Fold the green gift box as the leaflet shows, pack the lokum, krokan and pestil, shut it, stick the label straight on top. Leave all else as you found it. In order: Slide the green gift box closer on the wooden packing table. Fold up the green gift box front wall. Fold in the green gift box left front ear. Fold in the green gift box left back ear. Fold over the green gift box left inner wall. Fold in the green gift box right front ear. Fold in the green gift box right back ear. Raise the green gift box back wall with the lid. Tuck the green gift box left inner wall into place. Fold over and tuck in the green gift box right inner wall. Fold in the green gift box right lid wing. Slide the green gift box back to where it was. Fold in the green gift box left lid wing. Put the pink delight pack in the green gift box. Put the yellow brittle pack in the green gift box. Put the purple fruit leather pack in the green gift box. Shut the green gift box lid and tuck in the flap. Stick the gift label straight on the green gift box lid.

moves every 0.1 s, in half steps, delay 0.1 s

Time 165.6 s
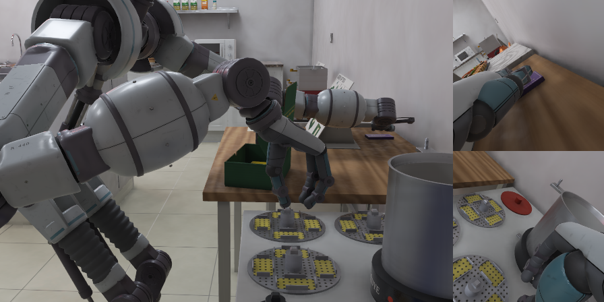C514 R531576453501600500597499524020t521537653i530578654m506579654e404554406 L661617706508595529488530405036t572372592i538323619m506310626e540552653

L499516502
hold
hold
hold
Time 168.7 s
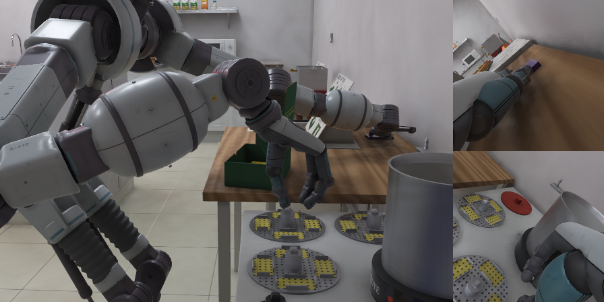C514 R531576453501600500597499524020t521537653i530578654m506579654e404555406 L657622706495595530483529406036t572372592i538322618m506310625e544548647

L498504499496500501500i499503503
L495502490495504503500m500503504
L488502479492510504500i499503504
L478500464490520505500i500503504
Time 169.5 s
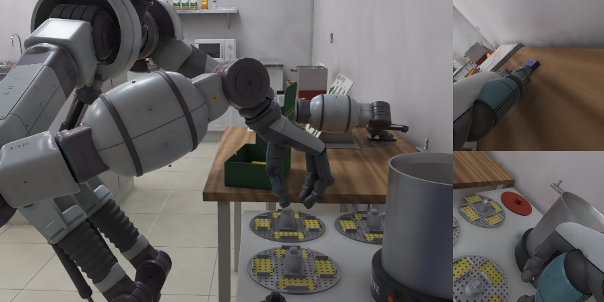C514 R531575453501600500597498524020t521537653i530578654m506579654e404555406 L650620695496597526463522410036t572372592i537322618m505310625e525566665

L464502436485536514500i501504505m501504504
L464502436485536514500m502504505
L462502434485538514500i502506506
L460504435487540515500i502506507m503505506
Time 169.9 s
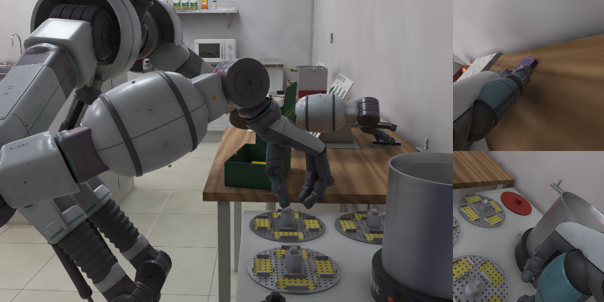C514 R531576453501600500597499524020t521537653i530578654m506579654e404555406 L643618683495598522441515421038t572372592i536321617m505309624e515571674

L459504437487542515500
L460504439489542515500i503507507
L460506439491544516500i503506507m504506506
L460508441491544514500i503507507m504506506
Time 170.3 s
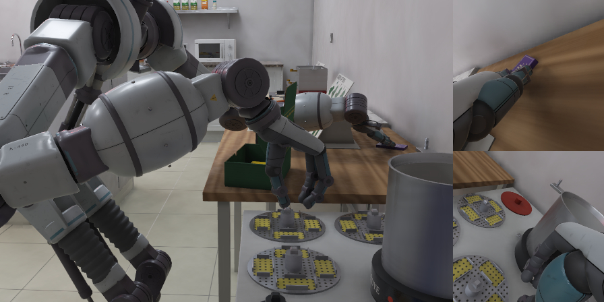C514 R531576453501600500597499524020t521537653i530578654m506579654e404555406 L636616671496598520421509439037t572372592i536322618m505309625e507573682

L459508443491544514500m504506506
L454508452493544515500i503507508
L451510462493544515500m504506506
L445510474496544513500i503506507m504506507
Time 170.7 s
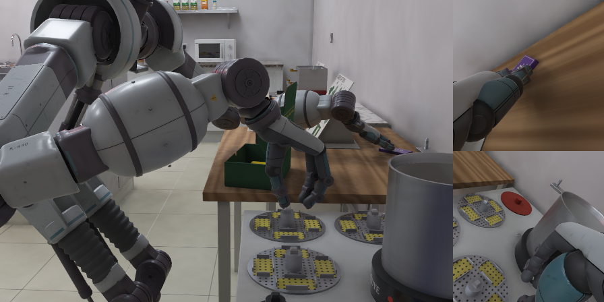C514 R531576453501600500597499524020t521537653i530578654m506579654e404555406 L628615661498598520407506464036t572372592i537322619m505311626e498573690

L442510484496544513500i503507507
L438510491496544511500i503506506m504506507
L440508496496542511500i503506506m504505505
L450508499497534510500
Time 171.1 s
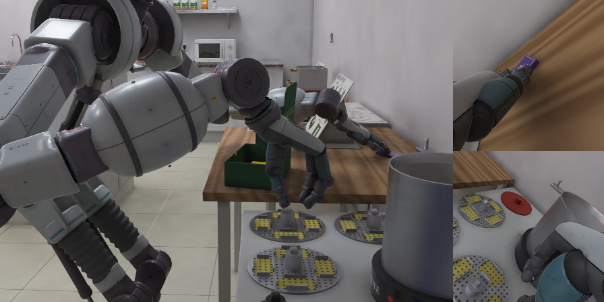C514 R531576453501600500597499524020t521537653i530578654m506579654e404555406 L617614658503598520400505492034t572372592i538324620m507312627e487568702

L465508499497524510500i502505505m503504504
L481510500
L492510499499506510500i501504504m502503503
L496510499i500503503m502502503
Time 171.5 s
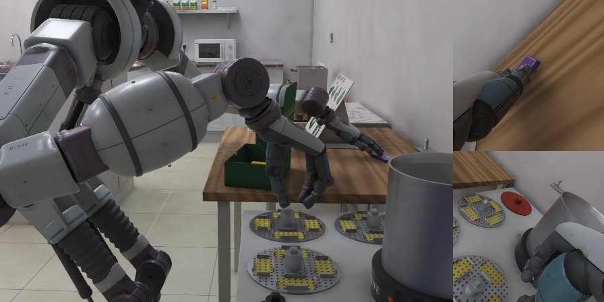C514 R531576453501600500597499524020t521537653i530578654m506579654e404555406 L612614658505598519400504505034t572372592i539324621m508312628e483564707

hold
Lm502502503
L499502497m501502502
L501486498i500503503
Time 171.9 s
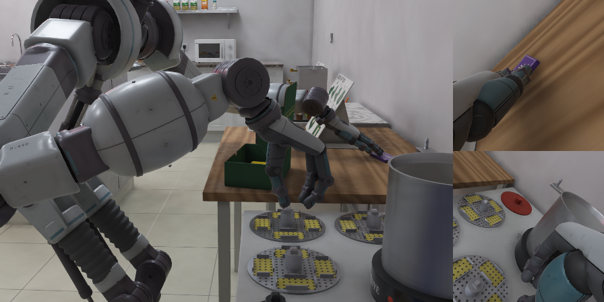C514 R531576453501600500597499524020t521537653i530578654m506579654e404555406 L611614658504598519400503506035t572372592i539324621m507311627e483564707

L516466497498498508500m501501501
L542446492494492505500i499502502
L572442485489484503500i499497497m499498498
L594452482485480501500i499496496m498498498
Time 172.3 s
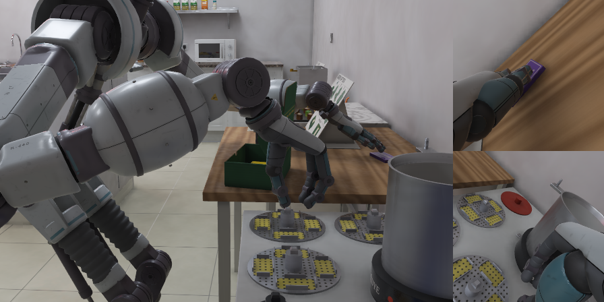C514 R531575453501600500597499524020t521537653i530578654m506579654e404554406 L616606657501599516400501502033t572372592i538327624m508312628e491564702

L605466481483478501500
L605470479485476501500
L590474482487480500500
L565478487490484497500
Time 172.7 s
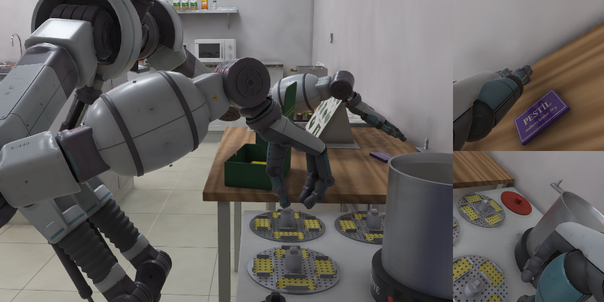C514 R531576453501600500597499524020t521537653i530578654m506579654e404554406 L636599652497600504401498486035t572372592i538323620m506310626e509566687

L537488495495490496500
L515496499
hold
L500502500
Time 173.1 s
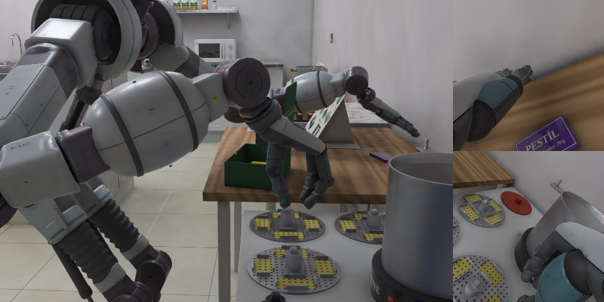C514 R531576453501600500597499524020t521537653i530578654m506579654e404554406 L643596651498600500402498481035t572372592i538323620m506310626e512566683

hold
hold
hold
Lt504502501i500502502
Lt523522514i497512513m500506506
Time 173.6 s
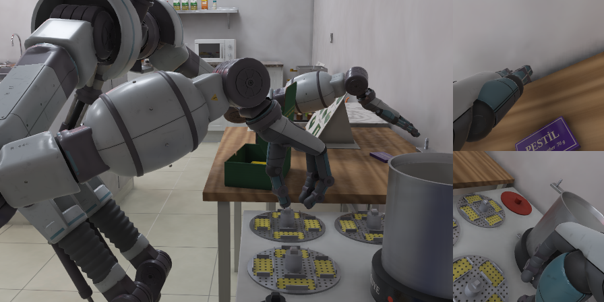C514 R531576453501600500597499524020t521537653i530578654m506579654e404555406 L643597651499600501402499481036t573373592i538324620m506310626e512566683

Lt526557536i495526523m500526519
Lt499591554i494536527m500546525
Lt447607548i495534520m500546519
Lt431585526
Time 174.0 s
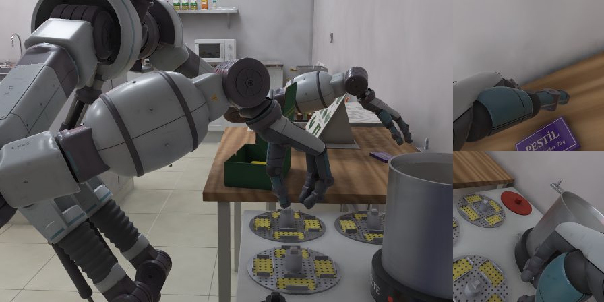C514 R531576453501600500597499524020t521537653i530578654m506579654e404555406 L643597651499600501402499481085t579463648i531360649m506355652e512566683

Lt448544506i499510504m500515502
Lt478523496
Lt488510497
L500508500t492499499i500502500m500504500
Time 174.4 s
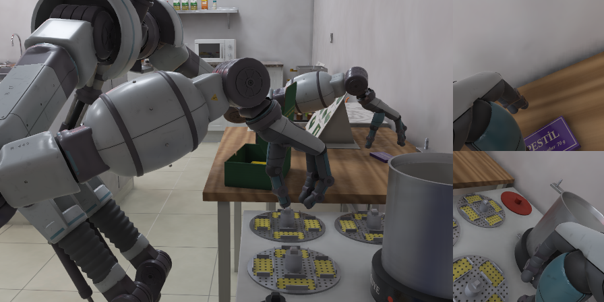C514 R531576453501600500597499524020t521537653i530578654m506579654e404555406 L643597651499600501402499481119t527512653i530373654m506370654e512566683

L503520499499502497500t495491500i500506500m500507500e494502505
L503538497499502496500t498488501i500508500m500510501
L503550499499502496500t500489500i500507499m500510500
L501554498t500495500i500507499m500511500
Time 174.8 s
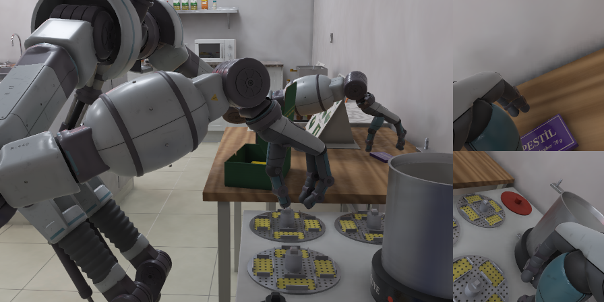C514 R531576453501600500597499524020t521537653i530578654m506579654e404555406 L644603651501600500402501482098t521500653i530383655m506380655e510568683

L502544501501500498500t500495500i500503500m499511500
L501526498t500496500i500504500m499505500
L500516500501500498500t500498500i500501500m500499500
L500516500t500493501i500503500m500499500
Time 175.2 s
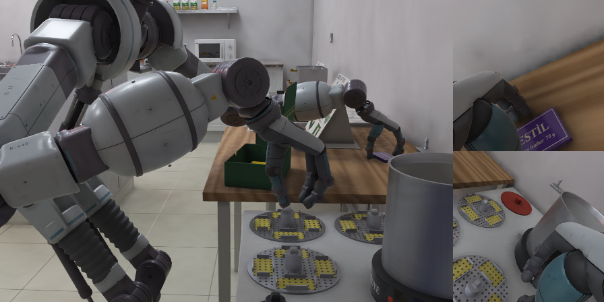C514 R531576453501600500597499524020t521537653i530578654m506579654e404554406 L644607650501600500402501482089t521497653i530388655m505389654e510569682

Lt501489501i500506500m500502500
Lt501485500i500508500m500504500
Lt501485500
L501512503t501485500i500504500m500505500
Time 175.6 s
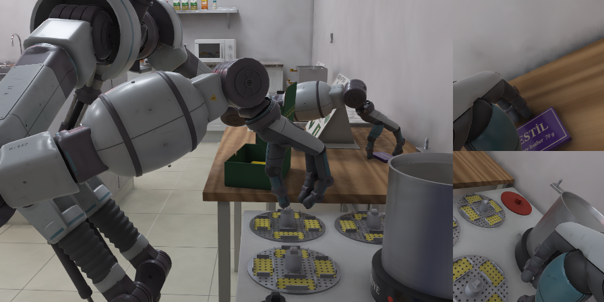C514 R530576453501600500597499524020t521537653i530578654m506579654e404555406 L644607650500600500402500482082t521495653i530395655m506390654e510569682

L503508503t501485500i500504500m500505500
Lt501485500i500505500m500506500
L502508501t501486500i500505500m500505500
Lt501488499i500506499m500506499
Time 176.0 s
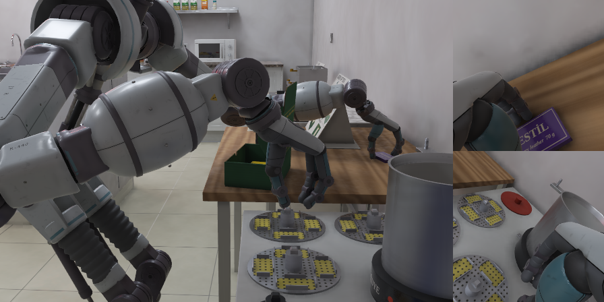C514 R531576453501600500597499524020t521537653i530578654m506579654e404555406 L644607650501600500402501482065t521484653i529401655m506397654e510569683

Lt501488499i500506499m500506499
Lt501489499i500506500m500506500
Lt501489499i500506500m500505500
L502502501500500500500t501489499i500506500m500504500
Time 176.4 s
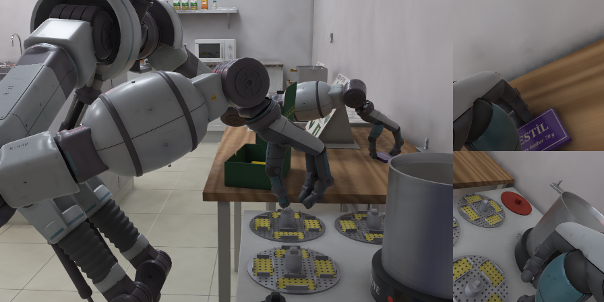C514 R531576453501600500597499524020t521537653i530578654m506579654e404555406 L644607650501600500402501482055t521479653i529405655m506404654e510569683

Lt501488499i500507499
Lm500504500
hold
Li500507499
L500504500
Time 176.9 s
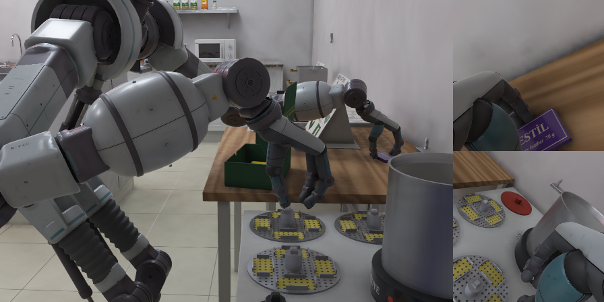C514 R531576453501600500597499524020t521537653i530578654m506579654e404555406 L644607650501600500402501482053t521478653i530405654m506405654e510569683

L499508502501500498500
L499510502
L499512504501500498500
L501512503
hold
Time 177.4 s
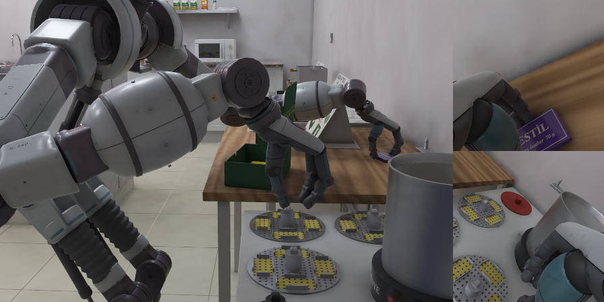C514 R531576453501600500597499524020t521537653i530578654m506579654e404555406 L644607650502600500402501482053t522478653i530405654m506405654e510570683

hold
L499494502501502498500
L499470502501506498500
L501430503501510496500
L497396501501514498500
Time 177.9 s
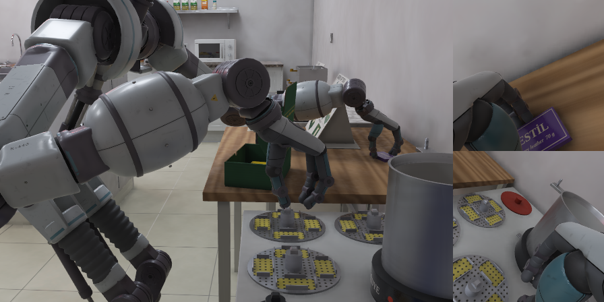C514 R531576453501600500597499524020t521537653i530578654m506579654e404555406 L644604651502600500401502485053t522478653i530405654m506405654e510568684

L481384500501518498500
L462394501500520500500
L430424503500520500500
L404452505499516502500e437476572
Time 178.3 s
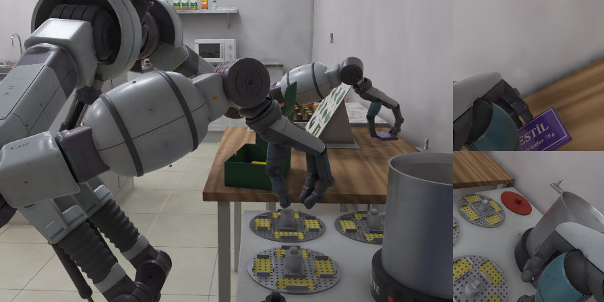C514 R531576453501600500597499524020t521537653i530578654m506579654e404555406 L639582651503600500400503497053t522478653i530405654m506405654e508561692

L385478506499514502500
L379490504499512502500
L377500503499512504500
L379502504499512504500
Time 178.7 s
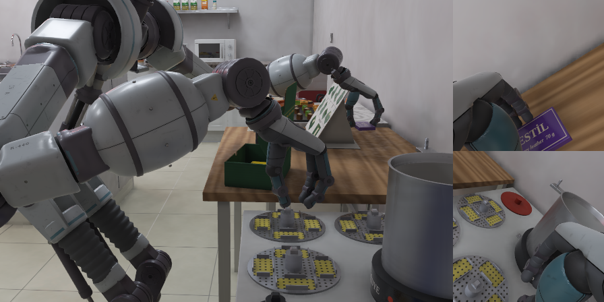C514 R531576453501600500597499524020t521537653i530578654m506579654e404555406 L617578651504600501400504507053t522478653i530405654m506405654e490557708

L387502504499510504500
L394502504497510501500
L404500505497508501500e421426563
L413500504499508504500
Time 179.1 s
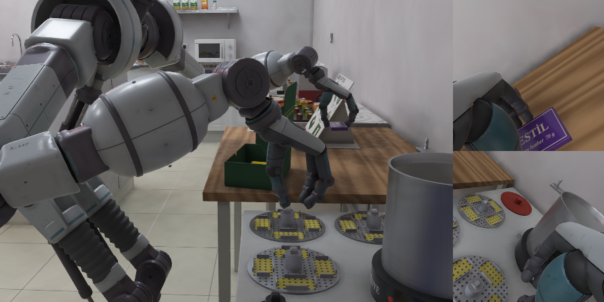C514 R531576453501600500597498524020t521537653i530578654m506579654e404555406 L595578652504600500401504514053t522478653i530405654m506405654e472546721

L422498501499508504500e438470531
L430502501499508502500e440514510
L441502502e446522504
L459500504
